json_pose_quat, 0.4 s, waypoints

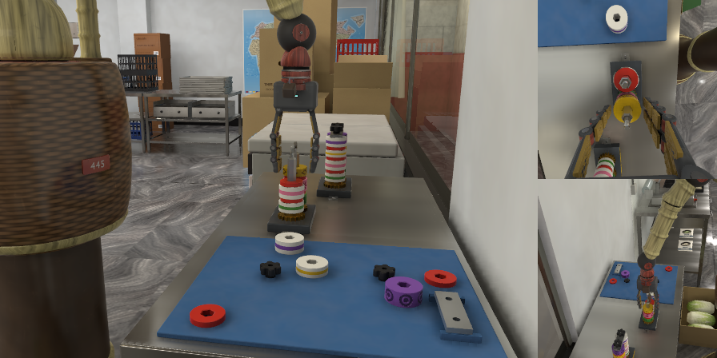R 428 357 129, 0 0 -100, -93 -37 0, 65. Base. Camera 935 -570 361, -51 82 -25, 85 53 0
{"arm": {"position": [0.428, 0.357, 0.129], "rotation": [0.000, 0.826, -0.563, 0.001], "gripper": 0.065}, "base": [0.000, 0.000, 0.000]}

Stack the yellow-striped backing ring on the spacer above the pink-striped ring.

{"arm": {"position": [0.432, 0.351, 0.182], "rotation": [0.000, 0.826, -0.563, 0.000]}}
